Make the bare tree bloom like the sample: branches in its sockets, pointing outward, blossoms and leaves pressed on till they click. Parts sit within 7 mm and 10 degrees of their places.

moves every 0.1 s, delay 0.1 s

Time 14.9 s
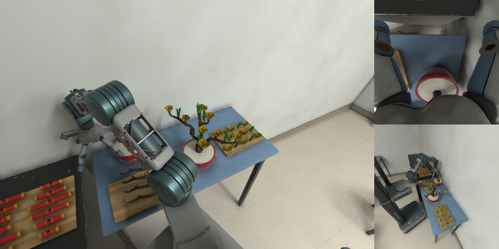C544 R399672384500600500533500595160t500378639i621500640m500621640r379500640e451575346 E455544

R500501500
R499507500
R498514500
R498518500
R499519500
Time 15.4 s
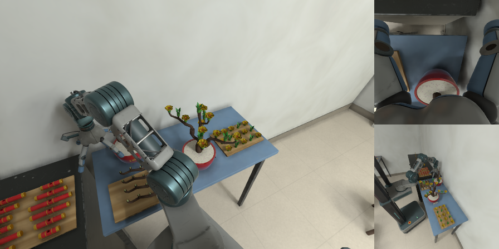C544 R398675384500600500533500595160t500379640i621500640m500621640r379500640e450577347 E455544

R500519500
R500519500
R500517500
R500514500
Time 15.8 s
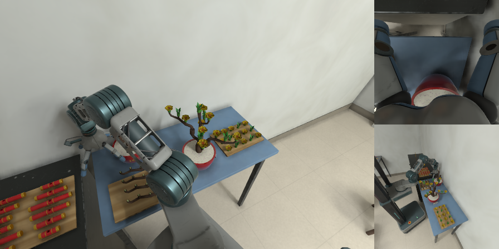C544 R398683384500600500533500595160t500379640i621500640m500621640r379500640e447580348 E455544

R502508499
R503502498500501500500
R503500498500502500500
R503500497500503500500
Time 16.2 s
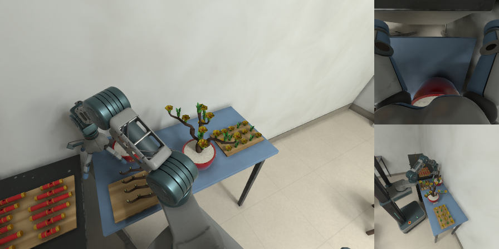C544 R399687384500600500533500594160t500379640i621500640m500621640r379500640e447582349 E455544

R504500496500503500500
R506500496500503500500m500501499
R506500497
hold
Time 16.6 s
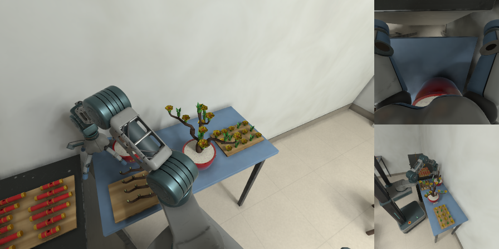C544 R399687383500600500535500594160t500379640i621500640m500621639r379500640e448580348 E455544

Rm500501499
hold
hold
hold
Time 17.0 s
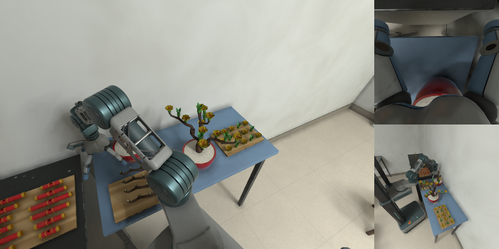C544 R400687382500600500534500594160t500379640i621500640m500621639r379500640e448580348 E455544

hold
Rm500502499
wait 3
Rm500499500
hold
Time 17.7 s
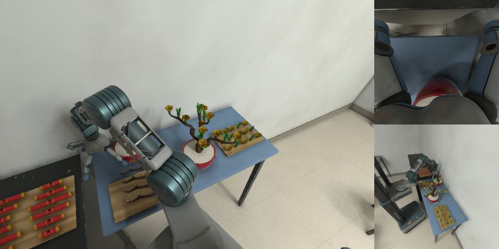C544 R400687382500600500535499594160t500379640i621500640m500624638r379500640e448580348 E455544

Rm500498501
R503500500
R504501498
R506501497
R508501496
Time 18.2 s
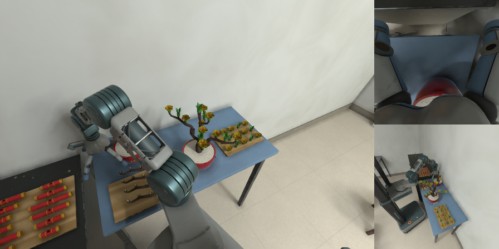C544 R401687382500600501535499594160t500379640i621500640m500621640r379500640e448580348 E455544

R511501495e509497501
R513501494m500501499
R515501493499503500500
R516501492
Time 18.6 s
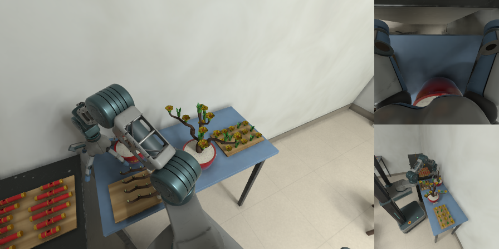C544 R402687380500600501532500595160t500379640i621500640m500621639r379500640e450579347 E455544

R516501492
R517501493
R519501493
R519502494
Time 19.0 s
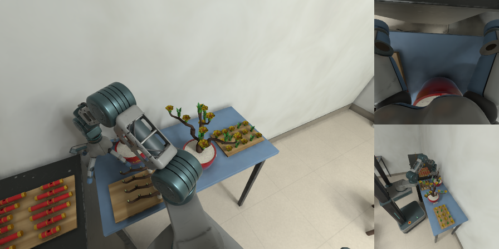C544 R405687378499600500528500596160t500379640i621500640m500622639r379500640e453577346 E455544

R519502497
hold
hold
hold
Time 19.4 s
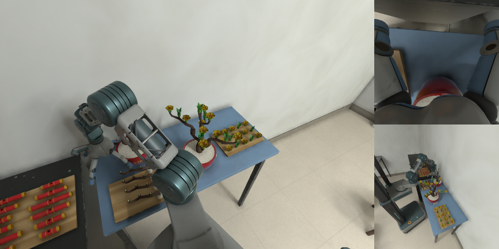C544 R407687377500600500527500596160t500379640i621500640m500622639r379500640e454576345 E455544

hold
R511501499500510500500
hold
R509501499
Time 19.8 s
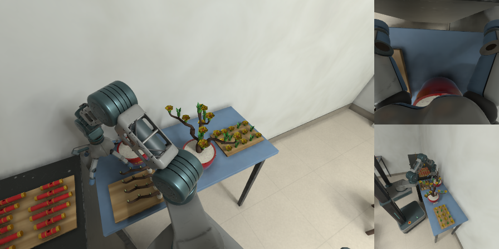C544 R407687377500600500528500596160t500379640i621500640m500621639r379500640e454575346 E455544

Rm500501499
hold
hold
hold
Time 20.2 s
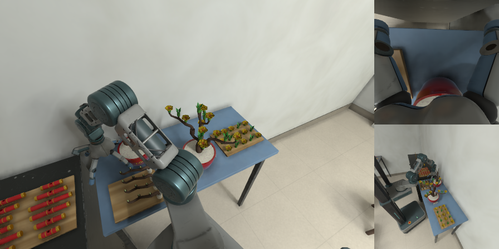C544 R408687377500600500530500595160t500379640i621500640m500621640r379500640e454575346 E455544

hold
hold
Rm500502498
hold
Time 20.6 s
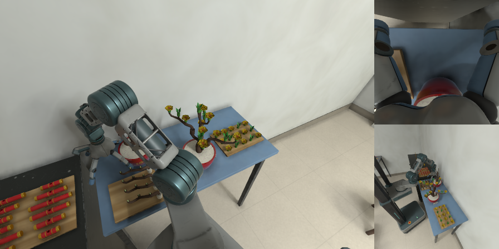C544 R408687377500600501532499595160t500379640i621500640m500621640r379500640e454575346 E455544

hold
hold
hold
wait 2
Rm500503497
